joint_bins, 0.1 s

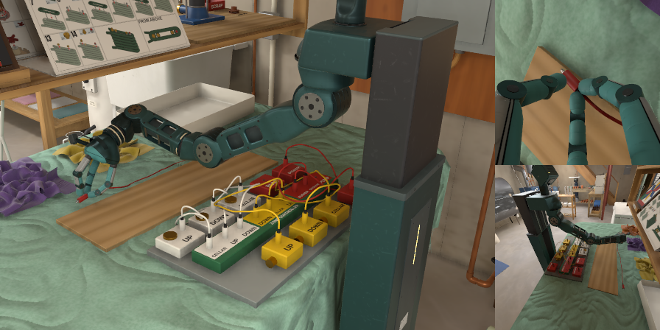R joints -4 52 51 69 -86 104, 651 217 839, 7 50 -86, -5 -86 -50, 12, tips 0 -23 152, 9 5 150, -8 5 150. Torso joints 525. Base. Camera -488 1075 1549, 53 -74 -42, -81 -59 2

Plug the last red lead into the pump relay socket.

129 124 147 123 108 137 0 128 128 128 128 128 128 128 128 128 128 128 128 128
